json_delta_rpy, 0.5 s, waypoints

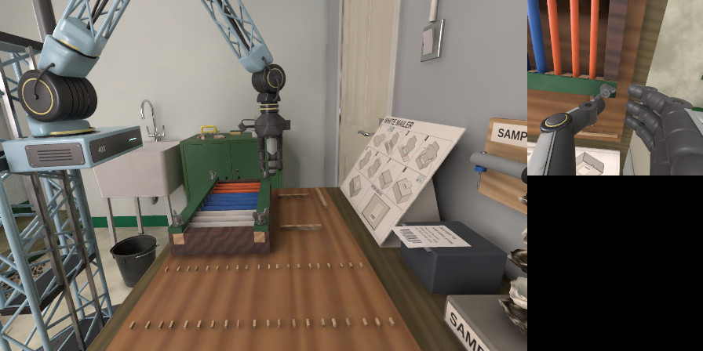R 650 67 104, 0 0 -100, 1 100 0, 35, tips 0 -29 175, 30 29 178, 0 29 178, -30 29 178. Camera 595 -820 322, 3 96 -27, 100 -4 -5

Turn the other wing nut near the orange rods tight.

{"arm": {"position": {"x": -43.4, "y": 4.2, "z": 0.7}, "rotation": {"roll": -0.2, "pitch": -0.3, "yaw": -0.8}, "grip": 0.24, "thumb": {"thumb_x": 0.0, "thumb_y": -3.3, "thumb_z": 1.1}, "index": {"index_x": 0.0, "index_y": -0.5, "index_z": 0.1}, "middle": {"middle_x": 0.0, "middle_y": -0.5, "middle_z": -0.1}, "ring": {"ring_x": 0.0, "ring_y": -0.5, "ring_z": 0.1}}}
